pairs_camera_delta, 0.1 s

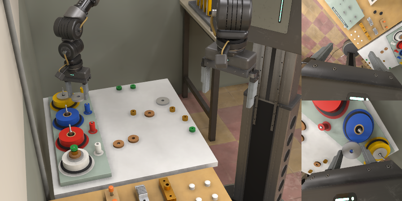R -286 -21 1730, 4 84 55, -96 -12 25, 57. L 186 -15 1067, 3 84 54, -80 -31 51, 110. Base. Camera 1041, -3 -84 -54

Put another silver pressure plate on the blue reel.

R: position x=-35 y=+11 z=-22 rotation rx=+0.0 ry=-0.3 rz=+0.5 grip=-10 | L: position x=+1 y=-1 z=+0 rotation rx=+0.0 ry=+0.0 rz=+0.0 | base forward=+0 left=+0 turn_left=+0.0
